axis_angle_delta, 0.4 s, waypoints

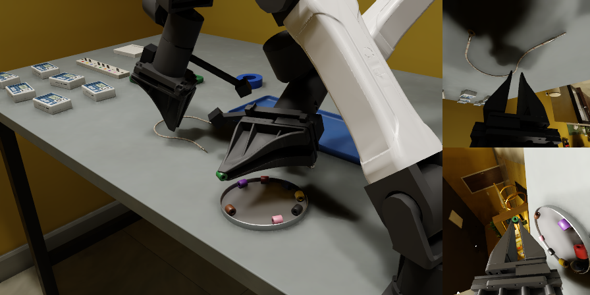R 325 306 61, -18 93 -33, -1 -34 -94, 11. L 549 193 31, 38 18 -91, -40 91 1, 17. Camera -32 698 358, 61 -65 -45, -75 -66 -5

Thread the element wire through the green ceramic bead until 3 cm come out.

right gripper: 0.9
left position: 0.2 0.0 -1.0; rotation: -0.25 -0.96 0.15 0.5
